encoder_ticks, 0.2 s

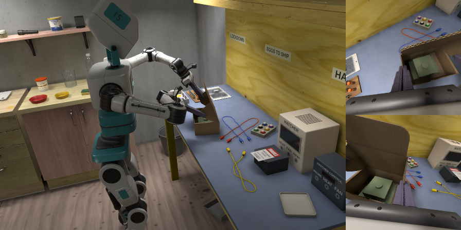R joints 75 18 -98 117 -164 98 97, 518 -25 132, 84 -2 -54, 1 -100 5, 2. L joints 96 50 -97 113 -114 69 54, 551 183 162, 51 -9 -85, -25 -97 -5, 2. Torso joints 394. Base. Camera 243 -1508 859, 6 90 -43, 99 -11 -9
2903,2250,938,3385,178,3168,3153,2,3141,2612,949,3334,754,2829,2661,2,394,0,0,2048

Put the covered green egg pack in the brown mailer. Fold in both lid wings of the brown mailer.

2957,2161,830,3336,184,3224,3326,0,3116,2620,940,3399,642,2837,2824,0,392,0,0,2048
